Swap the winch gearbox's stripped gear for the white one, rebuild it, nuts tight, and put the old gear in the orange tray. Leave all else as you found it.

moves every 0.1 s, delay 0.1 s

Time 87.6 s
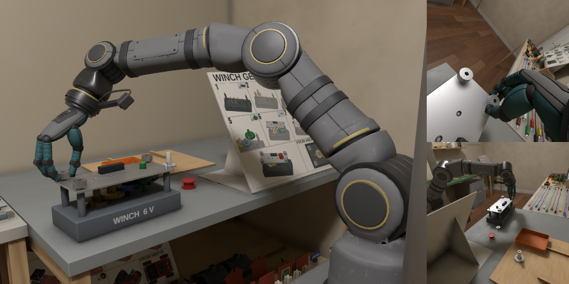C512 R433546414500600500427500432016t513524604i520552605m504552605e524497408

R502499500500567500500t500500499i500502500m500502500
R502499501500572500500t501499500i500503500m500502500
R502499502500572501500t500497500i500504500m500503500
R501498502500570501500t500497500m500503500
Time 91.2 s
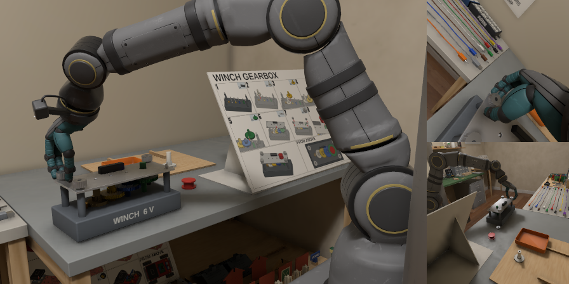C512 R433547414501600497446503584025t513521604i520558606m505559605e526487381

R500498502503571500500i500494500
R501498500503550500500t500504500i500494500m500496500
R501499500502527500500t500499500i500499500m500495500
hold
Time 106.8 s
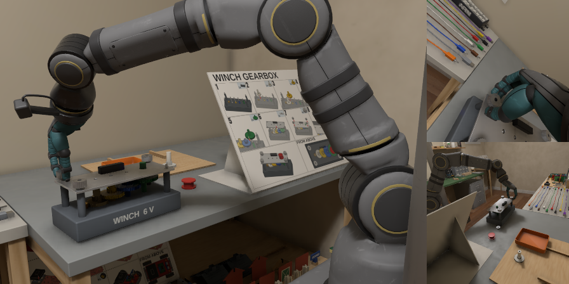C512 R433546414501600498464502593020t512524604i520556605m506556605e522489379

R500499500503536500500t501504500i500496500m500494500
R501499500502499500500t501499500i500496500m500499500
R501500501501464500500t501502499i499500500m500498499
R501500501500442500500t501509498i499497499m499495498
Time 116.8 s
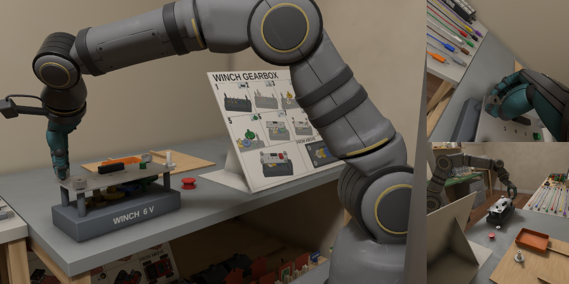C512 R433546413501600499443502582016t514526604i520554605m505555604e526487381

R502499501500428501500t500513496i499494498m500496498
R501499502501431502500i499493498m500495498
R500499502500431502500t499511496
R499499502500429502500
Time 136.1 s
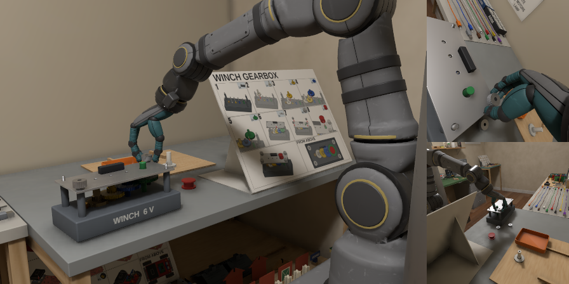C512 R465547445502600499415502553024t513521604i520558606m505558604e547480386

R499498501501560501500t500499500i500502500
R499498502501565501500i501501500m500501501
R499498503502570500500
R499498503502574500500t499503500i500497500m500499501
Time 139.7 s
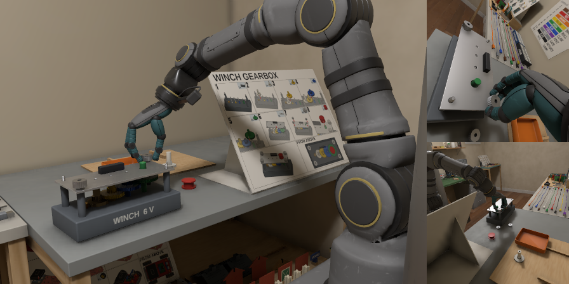C512 R464547444502600500400502504020t512521604i521554605m504555606e545482394

R501498500501561501500t501498500i500506500m500506499
R500498500501557501500i499504500m501504499
R499498501501555502500m501501500
R498498501501557501500
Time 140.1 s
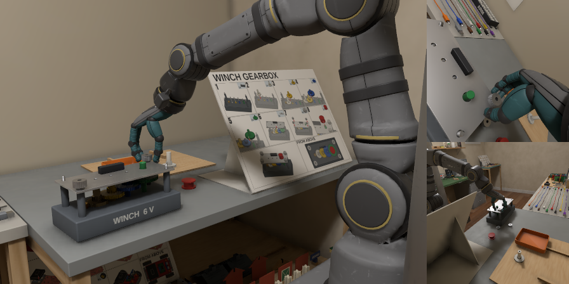C512 R465547444502600499419502558028t512519604i520559605m505560605e547480387

R498499502502562501500
R498498502502567500500m500499500
R499498503503572500500
R500497503503575499500t500504500i500495500m500495500
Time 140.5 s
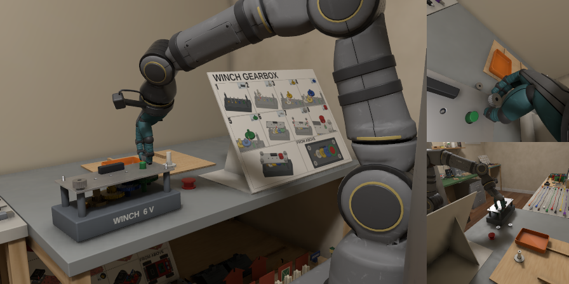C512 R464547444500600497472503596028t512519604i520559605m505560605e544480386

R500498502502577499500m501500500
R500499501502561499500i500495500m500501500
R500500500502528499500t500503500i500495500
R501500500501490499500t500503500i500495500
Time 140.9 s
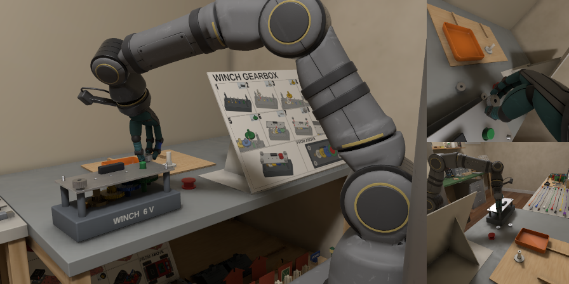C512 R464546445499600500548501588021t513523604i520554605m505559605e526488391

R501499500500458499500i500501500
R501499500500439500500i500498499m500498499
R502499500500429500500t501507498i499494498m500495499
R502500499500427500500t501513496i499491498m500493498
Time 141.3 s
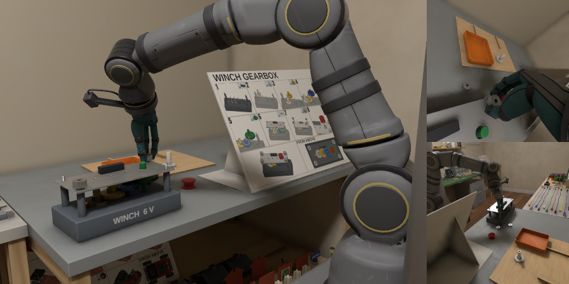C512 R464546444500600499497501600018t513525604i520553605m505557605e538482388

R502500500500432500500t501514495i499492497m500494498
R502499501501438501500t500513496i498490497m500494498
R501499501501442501500
R501499502501444501500
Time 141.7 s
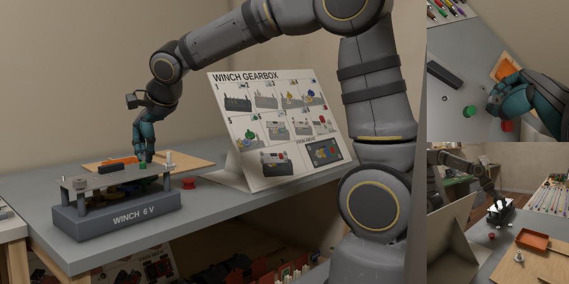C512 R464547444501600499432502573015t514527603i520553605m505556604e547480385

R501499502501444501500
R501499503500439502500
R500499502499433502500
R499499502499427502500
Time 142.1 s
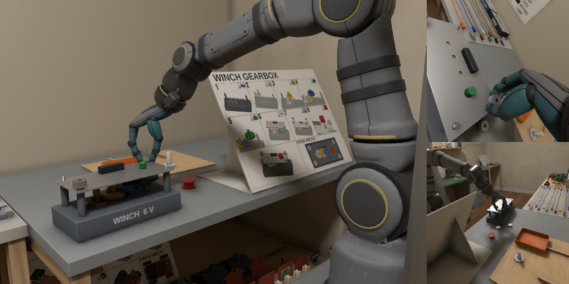C512 R465547444502600500402502517015t514527604i520553605m505555604e546481391

R499498502499425502500
R499499502499433502500
R500499502499449502500t499511497i499493498m500496499
R500499501499486502500t499505499i500498500m500499500
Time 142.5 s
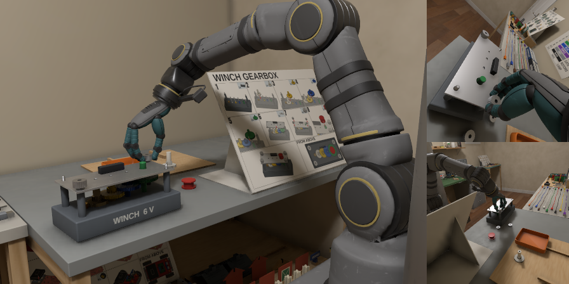C512 R464546444501600500416501446015t514525604i520552605m505554604e539488406

R499499501500525501500t499500500i500501500m500501500
R500499501500555500500t499500500i500501500m500502500
R500499501500569500500t500499500i500502500m500503500
R501499501500569501500t500499500i500503500m500503500
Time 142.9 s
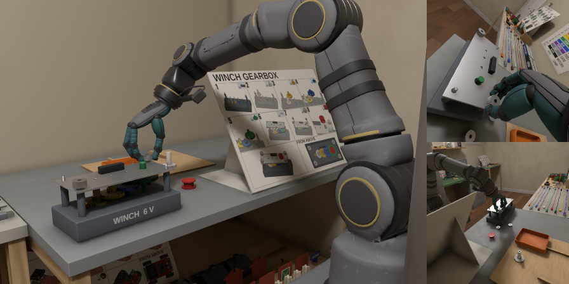C512 R464546444501600500401501483019t513523605i520554606m505556604e543483398

R501499500500565501500t500498500i499503500m500503500
R501499500501561501500m500501500
R500499500501558501500m500499500
R499498500501556501500
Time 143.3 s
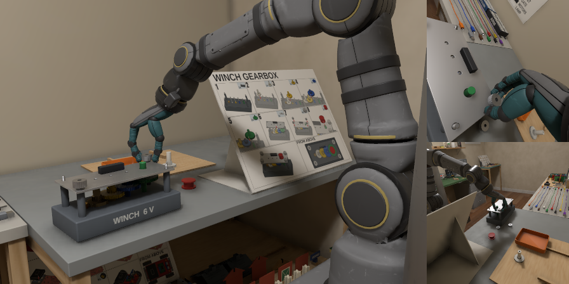C512 R465547444502600499410502544023t513522605i519557606m505558604e547480388

R498498501501557501500
R499498502501561500500i500499499
R499498502502566500500i501499499
R500498503503571500500
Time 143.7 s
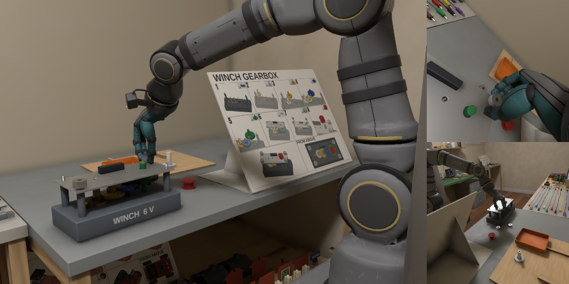C512 R464547444501600497462503592024t513521605i520557605m505558605e544480386

R500498503503575500500t500505500i501500500m500501501
R500498502502576499500i500501500
R500499501501568499500t500505500
R501500500501547498500t500502499i499500500m500499499
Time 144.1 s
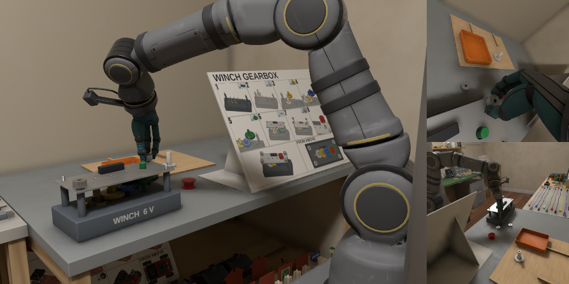C512 R464546445499600499531501595022t513524605i520557605m505558605e533484389

R501500500t501506498i499497500m500496499
Rt501512496i499494499m500494498
Rt502515495i499493498m500493498
hold
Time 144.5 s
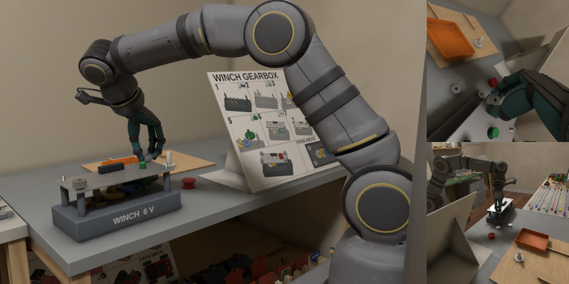C512 R464546444500600500558500581017t512526604i519555605m506555604e523490392

R501499501500499500500t502514495i500494498
R502499501500491500500
R502499502500479500500t502514496
R502499502499460500500
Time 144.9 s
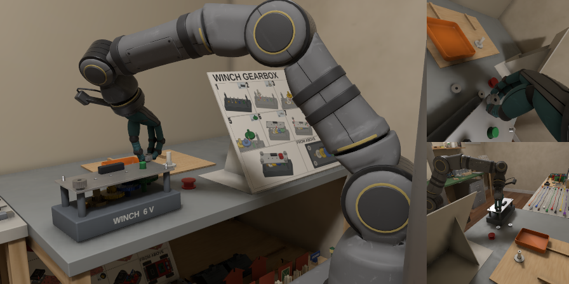C512 R464546444500600500552500585016t513526604i520555604m506554604e525489391

R502499502499443500500
R502499502500431500500
R502500501500426501500
R501500501500429501500
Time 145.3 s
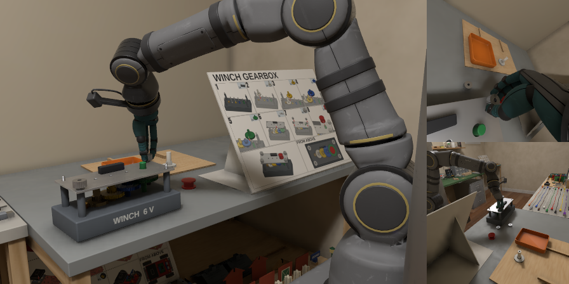C512 R464546444501600499488501599015t514526604i520554604m506554604e540482387

R501500501500435501500
R500500501501440501500
R500500501501443501500
R500500502501444501500
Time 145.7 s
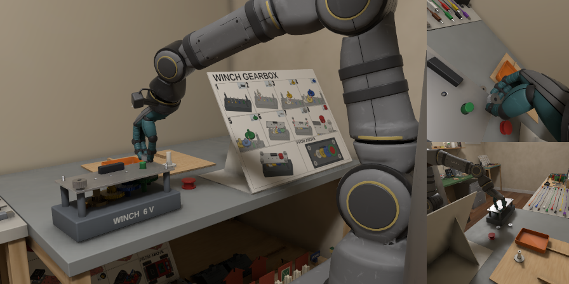C512 R465546444501600499427502569015t514528604i520555604m506555604e547480385

R500500502500443501500
R499500502500436502500
R499499501500430502500
R498499501499425503500
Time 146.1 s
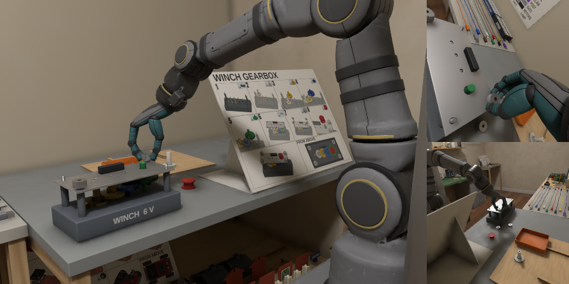C512 R465546445502600500400502510015t514528604i521556605m506555604e545481392

R499499500499428502500t499512495i498492498m500494498
R499500500499438502500
R500500500499462502500t500508497i499496499m500497499
R500500500499502501500t501502500i501500500m500499500
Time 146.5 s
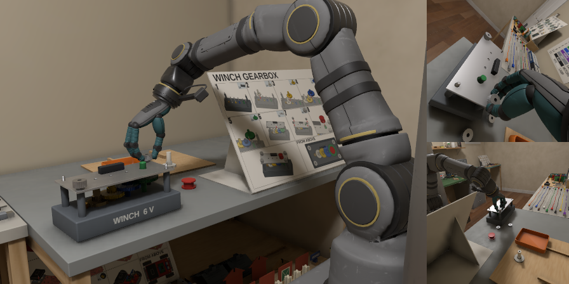C512 R465546445500600501417501444016t513526604i520555604m506555604e538488406

R500499500499538500500t501500500i501502500m500501500
R500499499500562500500t501500500i500502500m500502500
R500500499500570500500t501499500i500503500m500503500
R501500500500569500500t501499500i500503500m500503500
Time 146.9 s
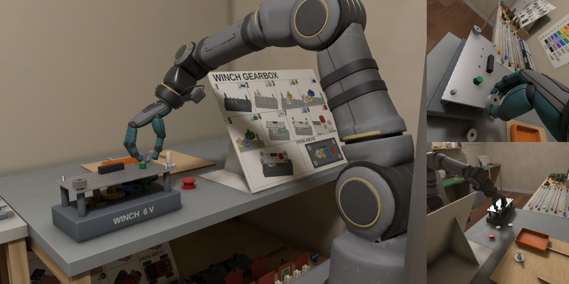C512 R464546445501600500402501480019t513524604i520556605m506556604e542485400

R501499500501566501500i500501500m500501500
R500498501501561501500t500497500i500499500
R499498500501558501500t499496500i500500501
R498498500501556501500m500501500
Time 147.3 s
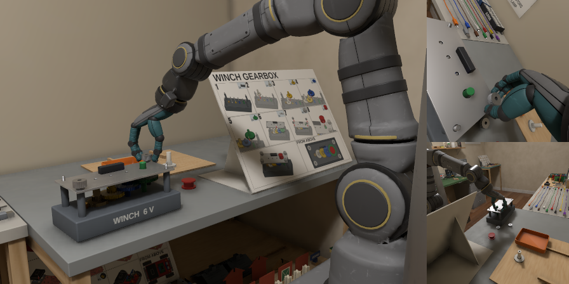C512 R465547444502600499413502550023t514523604i521558605m506558604e547480387

R498498501502559501500
R499498502502564501500
R499497503503570501500
R499497503503574500500t499501500i499497500m500500501
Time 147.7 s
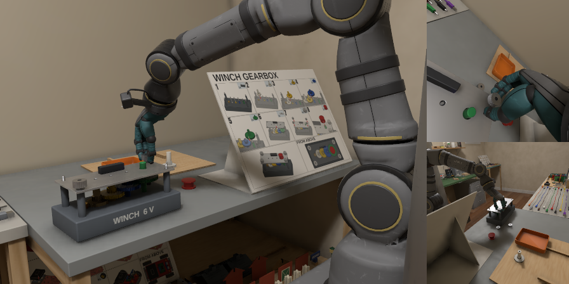C512 R465546444501600497471503596026t513520604i520559606m506559604e543481386

R499498502503576499500t499504500i500494500m500496501
R500499501502574499500i500494500
R500499500502548499500t500504500i500494500m500495500
R500499500502514499500t500499500i500494500m500494500
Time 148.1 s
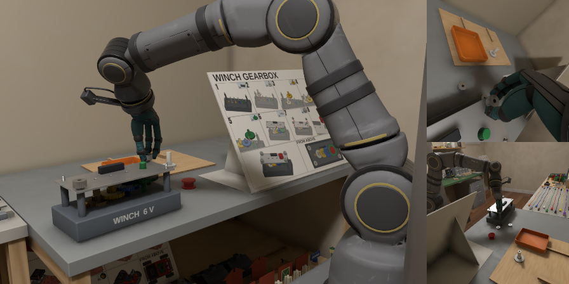C512 R464546445499600499546501589019t512522604i520553606m506555605e527488391

R501500500501475500500t501499500i500499500m500494500
R501500500500449500500t501501500i499498499m500499500
R501500499500433500500t501508498i499495498m500499498
R500500499500427500500t501514496i498492497m499496497
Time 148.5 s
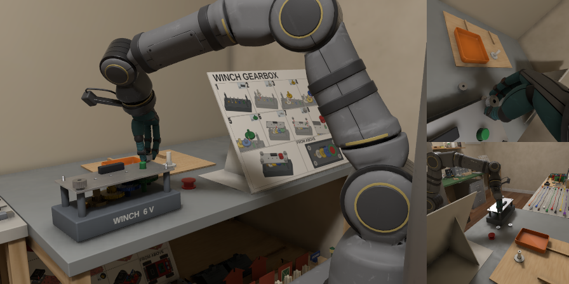C512 R464546445500600499508501600017t513522604i520552606m506552605e536483388

R501499499500429500500t501517495i498489497m499493497
R501499499500435501500i498488496
R501499500500440501500t500514496
R501499500501444501500
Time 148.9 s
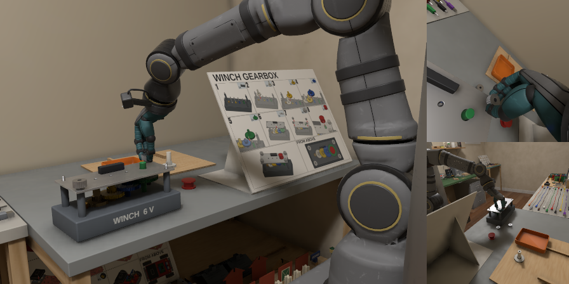C512 R465546444501600499438502579014t512526604i521553606m505553605e547480385

R501499501501445501500m500492497
R501499501500443501500
R501499501500437501500
R500499501499430501500
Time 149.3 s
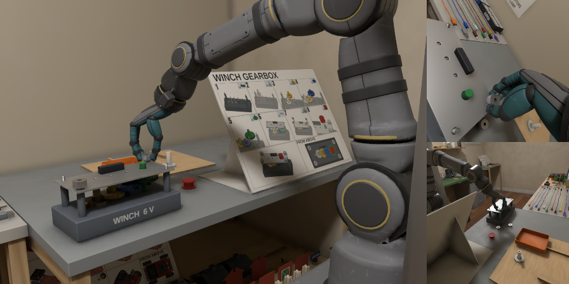C512 R465546445502600500404502528014t512526604i521553606m505553605e546480389

R500499500499426502500
R500499500498428502500
R501499500498438502500
R501499501499462501500t501508498i498493498m500496498
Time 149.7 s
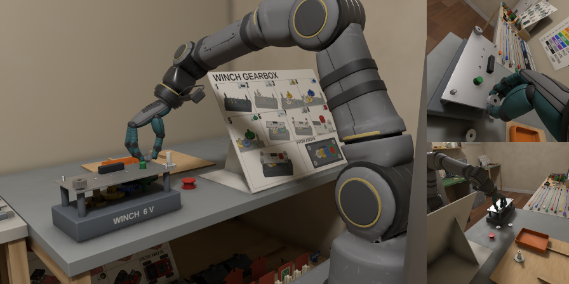C512 R464546445501600500412501453015t511525604i521551606m505552605e539487404

R501499501499502501500t500502500i500499500m500499500
R501499500500539500500t501500500i500501500m500501500
R502499500500563500500t500499500i500502500m500502500
R502499500500571500500t500499500i500502500m500502500
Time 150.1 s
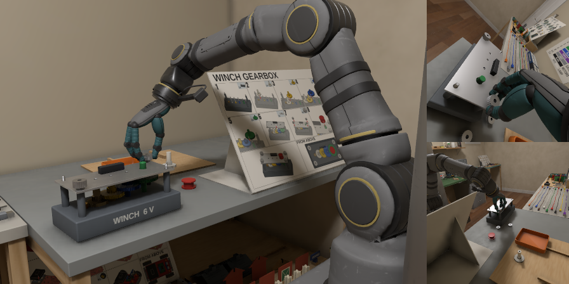C512 R464546445501600500404501471018t511523604i521553606m505554606e541485400

R502499501500570500500t500498500i500503500m500503500
R501499501500566501500t501496500i500507500m500505500
R500499501501561501500t501497500i499506499
R499498500501557501500
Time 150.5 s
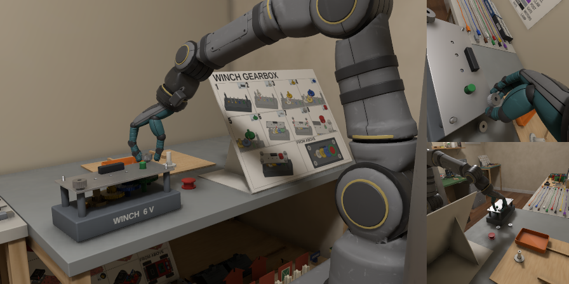C512 R465546445502600499407502536025t511521604i521559606m505558606e546481389

R498498500501556501500i499500499
R498498501501559501500t501500500i500499500m501500500
R499498502502564501500
R499498503503570500500
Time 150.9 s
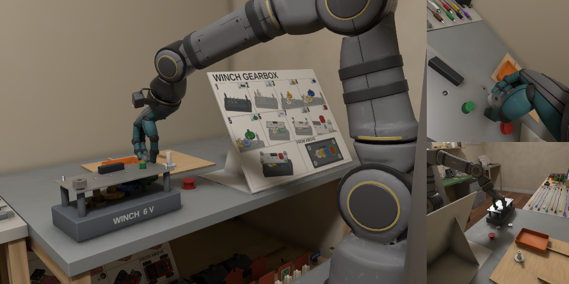C512 R465546444501600497453503588028t512520604i520560605m505560606e545480385

R499497503503574500500t500501500i500498500m500498500
R499498502503576499500t500505500i500495500m500494500
R500498501502575499500i500495500
R500499500502558499500t500504500i500495500m500494500
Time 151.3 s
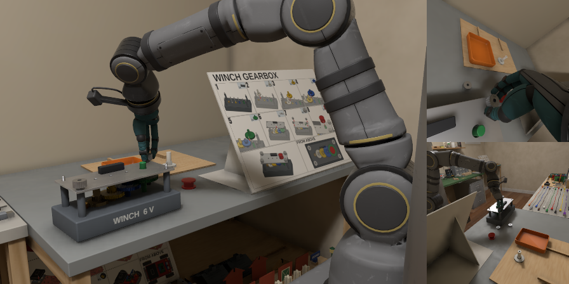C512 R464546445499600498531502595020t512523604i520556605m506555606e531486390

R501500500502535499500t500499500i500495500m500494500
R501500500i500495500m500499500
Rt501505499i499498499m500497498
Rt502512497i499497498m499495497
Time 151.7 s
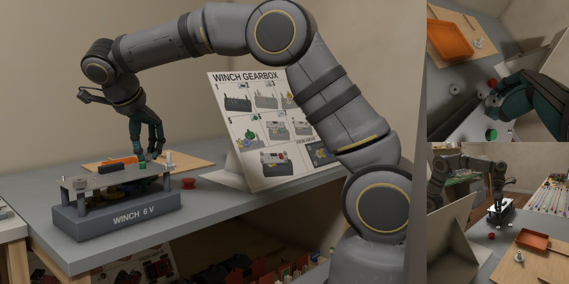C512 R465546445500600500558500581018t512522604i520552606m506553606e524490392

Rt502514496i499496498
R500499500499496500500t501512497m500495498
R500499500499485500500i499494499
R500499500500470500500
